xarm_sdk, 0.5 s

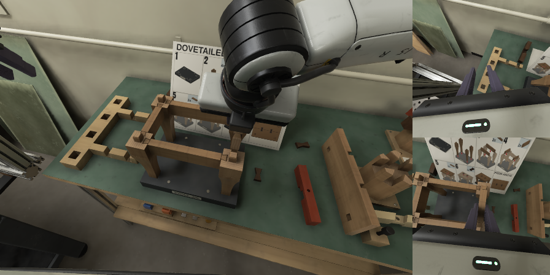R 420 -60 250, 46 -9 -89, -21 -98 -1, 17. L 512 444 311, 55 17 -82, 29 -96 0, 35. Base. Head 2 52. Camera 145 2 553, 62 2 -79, 3 -100 0
right.set_servo_cartesian([420.3, -60.3, 249.6, -179.7, -27.7, -12.0])
right.set_gripper_position(114)
left.set_servo_cartesian([512.3, 443.7, 310.6, 179.9, -34.9, 17.1])
left.set_gripper_position(233)
base.move(0.0, 0.0, 0.0)
head.move(1.9, 51.9)

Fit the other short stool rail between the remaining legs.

right.set_servo_cartesian([420.3, -60.4, 239.2, -180.2, -27.8, -11.7])
right.set_gripper_position(2)
